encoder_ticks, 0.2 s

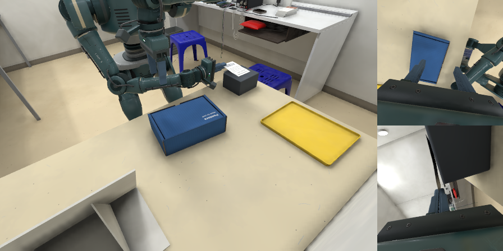R joints 28 -9 -62 75 98 -37 18, 313 303 90, -15 99 -5, -7 -6 -100, 0. L joints 100 0 -89 68 100 -93 -21, 485 -67 232, 0 -4 -100, -100 -2 1, 70. Torso joints 339. Base. Camera 1021 -218 518, -67 30 -68, 46 89 -7
2364,1951,1339,2903,3165,1630,2251,0,3189,2053,1039,2820,3188,992,1811,70,339,0,0,2048

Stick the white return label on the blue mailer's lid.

2388,1997,1306,3020,3098,1667,2395,0,3146,2153,1044,2879,3177,1085,1817,65,340,0,0,2048
